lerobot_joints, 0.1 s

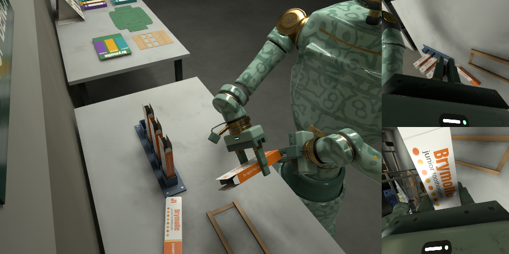R joints 52 7 -30 95 97 -110 -99, 519 27 225, 11 71 -70, 14 -70 -70, 52. L joints 68 41 -68 122 94 -66 -117, 423 15 205, 14 -71 -69, 52 65 -55, 11. Torso joints 334. Base. Camera 949 297 847, -44 -58 -68, -78 62 -2
{"right_j1.pos": 52.0, "right_j2.pos": 6.8, "right_j3.pos": -30.2, "right_j4.pos": 94.7, "right_j5.pos": 96.7, "right_j6.pos": -110.2, "right_j7.pos": -99.4, "right_grip.pos": 48, "left_j1.pos": 67.6, "left_j2.pos": 41.3, "left_j3.pos": -68.4, "left_j4.pos": 121.6, "left_j5.pos": 93.8, "left_j6.pos": -65.8, "left_j7.pos": -117.3, "left_grip.pos": 10, "t1.pos": 333.7, "forward.pos": 0.0, "left.pos": 0.0, "turn_left.pos": 0.0}

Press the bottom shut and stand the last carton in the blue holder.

{"right_j1.pos": 52.0, "right_j2.pos": 6.8, "right_j3.pos": -30.2, "right_j4.pos": 94.7, "right_j5.pos": 96.7, "right_j6.pos": -110.2, "right_j7.pos": -99.5, "right_grip.pos": 44, "left_j1.pos": 67.4, "left_j2.pos": 41.6, "left_j3.pos": -68.2, "left_j4.pos": 121.2, "left_j5.pos": 94.2, "left_j6.pos": -65.4, "left_j7.pos": -117.8, "left_grip.pos": 10, "t1.pos": 333.7, "forward.pos": -0.1, "left.pos": 0.0, "turn_left.pos": 0.0}
